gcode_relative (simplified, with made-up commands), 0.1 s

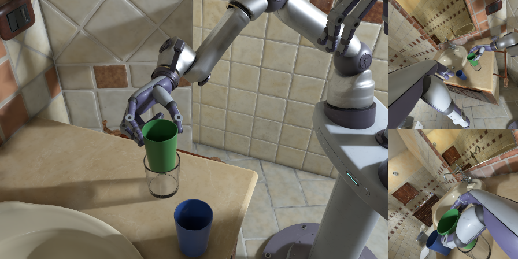R 677 78 1063, -13 96 -26, 99 13 -1, 66, tips 17 9 137, 26 93 138, 5 91 138, -11 28 72. L 347 183 1297, 0 0 -100, -99 -14 0, 106, tips 17 12 136, 28 -115 137, 5 -116 138, -18 -116 134. Camera 762 684 1592, -20 -73 -65, -97 25 1

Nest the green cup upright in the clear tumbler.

T1 G91 G1 X0.1 Y-0.4 Z-12.4 A0.0 B0.0 C0.0 S51.0
